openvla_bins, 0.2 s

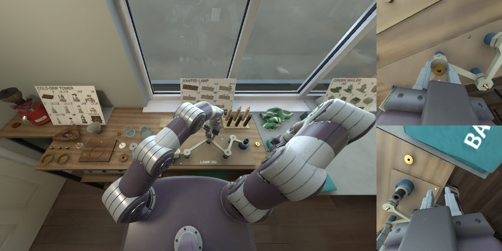R 481 153 713, 0 59 81, 57 67 -49, 28. L 147 69 840, 0 59 81, 85 43 -31, 38. Base. Head 0 54. Camera 821, 0 -58 -81

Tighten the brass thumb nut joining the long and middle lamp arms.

128 128 128 128 128 128 77 128 128 128 130 81 63 104 128 128 128 128 128
